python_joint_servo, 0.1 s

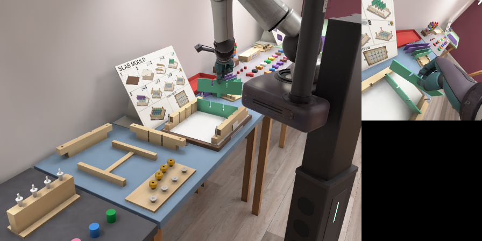R joints -41 49 -45 124 32 -7 31, 492 -71 1026, 8 -5 -100, 67 -74 9, 0, tips 15 39 124, 21 54 125, 3 54 124, -9 40 66, -22 39 60. Torso joints 860. Base. Camera -553 928 1524, 72 -54 -44, -60 -80 1
arm.servo_j([-0.720, 0.858, -0.786, 2.157, 0.553, -0.124, 0.543])
arm.gripper.move(0.000)
arm.move_thumb(0.015, 0.039, 0.124)
arm.move_index(0.021, 0.054, 0.125)
arm.move_middle(0.003, 0.054, 0.124)
arm.move_ring(-0.009, 0.040, 0.066)
arm.move_little(-0.022, 0.039, 0.060)
torso.move(0.860)
base.move(0.000, 0.000, 0.000)

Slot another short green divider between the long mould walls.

arm.servo_j([-1.139, 1.102, -1.057, 2.137, 0.763, 0.239, 0.813])
arm.move_thumb(0.015, 0.050, 0.121)
arm.move_index(0.021, 0.049, 0.123)
arm.move_middle(0.004, 0.049, 0.122)
arm.move_ring(-0.010, 0.040, 0.066)
arm.move_little(-0.021, 0.039, 0.059)
